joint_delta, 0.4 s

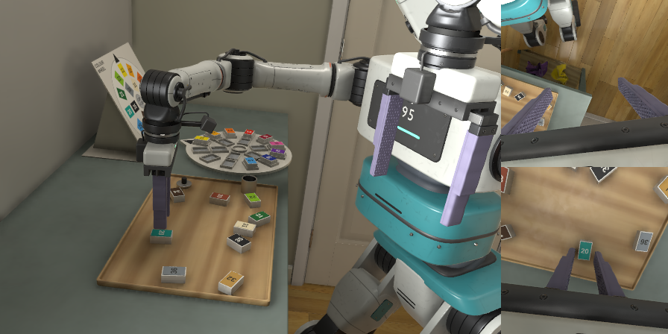R joints 90 27 -85 73 -91 95 -112, 556 -161 62, 0 0 -100, 37 93 0, 37. L joints 141 52 -100 113 -49 105 -116, 319 222 285, 0 0 -100, 0 100 0, 128. Torso joints 269. Base. Camera 760 633 551, -40 -82 -41, -91 40 8

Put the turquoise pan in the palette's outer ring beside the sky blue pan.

R477499491499485474500500 B500500500
